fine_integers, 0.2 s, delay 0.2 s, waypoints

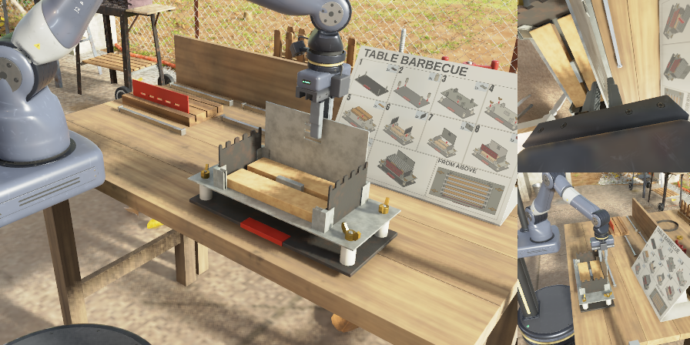R 398 -457 182, 0 1 -100, 100 0 0, 16. Base. Camera -437 -985 582, 69 56 -45, 64 -77 2
39829,-45718,18200,-22204,-22106,-87,1596,0,0,0

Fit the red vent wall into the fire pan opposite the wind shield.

39803,-45742,20143,-22186,-22069,-156,1596,50,55,4
